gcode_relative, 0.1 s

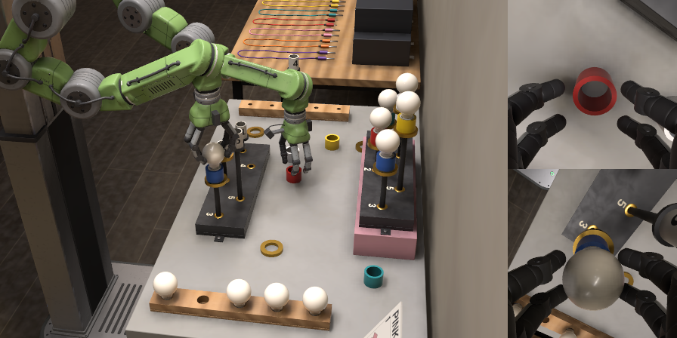R 426 -159 232, 0 0 -100, 81 58 0, 45, tips 18 -31 146, 18 31 146, -18 31 146, -18 -31 146. L 598 83 52, 0 0 -100, -50 87 0, 49, tips 19 33 146, 18 -32 146, -18 -33 146, -18 33 146. Base. Camera 822 -1516 1121, -18 81 -56, 98 19 -4

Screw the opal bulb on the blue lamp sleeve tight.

T1 G91 G1 X0.0 Y0.0 Z0.0 A0.0 B0.0 C11.9 S47.3
T1 M100 (thumb) 0.0 -1.2 0.0
T1 M100 (index) 0.0 1.4 0.0
T2 G91 G1 X0.0 Y0.0 Z0.0 A0.0 B0.0 C0.0 S49.3
